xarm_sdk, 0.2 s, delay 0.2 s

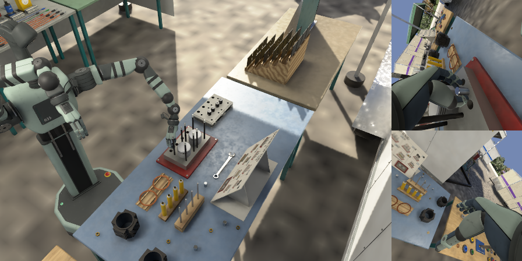R 475 8 556, 0 0 -100, 100 0 0, 81, tips 13 -10 103, 18 89 104, 3 90 105, -11 90 102. L 453 452 80, 20 6 -98, -49 87 -4, 26, tips 12 -20 104, 20 -58 105, 5 -59 106, -9 -34 55. Base. Camera 1397 -194 1428, -51 44 -74, 67 74 -1
right.set_servo_cartesian([474.7, 8.4, 556.2, -179.9, 0.1, 90.0])
right.set_gripper_position(850)
right.move_thumb(12.5, -10.3, 103.3)
right.move_index(17.8, 89.0, 104.3)
right.move_middle(3.3, 89.6, 105.3)
right.move_ring(-10.6, 89.9, 102.2)
left.set_servo_cartesian([452.7, 452.4, 79.7, -177.4, 11.5, -149.9])
left.set_gripper_position(270)
left.move_thumb(12.1, -20.3, 104.2)
left.move_index(19.7, -58.1, 105.3)
left.move_middle(4.7, -58.8, 105.6)
left.move_ring(-8.5, -33.8, 55.0)
base.move(0.0, 0.0, 0.0)

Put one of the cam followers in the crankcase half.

right.set_servo_cartesian([474.8, 8.4, 556.2, -179.9, 0.1, 90.0])
left.set_servo_cartesian([453.9, 452.6, 84.8, -177.4, 11.5, -149.9])
left.set_gripper_position(291)
left.move_thumb(12.2, -20.1, 104.3)
left.move_index(19.7, -59.1, 105.3)
left.move_middle(5.7, -59.8, 105.6)
left.move_ring(-8.5, -33.8, 55.1)
base.move(-0.1, 0.0, 0.0)
